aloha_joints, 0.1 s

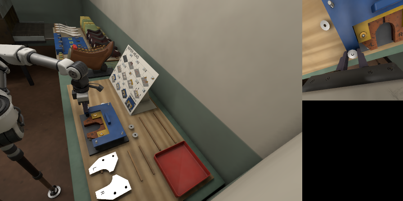R joints -104 108 74 137 66 88 -33, 505 157 87, 0 0 -100, -4 -100 0, 27. Torso joints 572. Base. Camera 533 -443 649, 39 65 -65, 91 -40 15
[-1.810, 1.882, 1.290, 2.390, 1.157, 1.529, -0.576, 0.25, 0.572, 0.000, 0.000, 0.000]

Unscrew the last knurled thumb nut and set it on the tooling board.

[-1.812, 1.902, 1.294, 2.387, 1.146, 1.513, -1.128, 0.00, 0.572, 0.000, 0.000, 0.000]
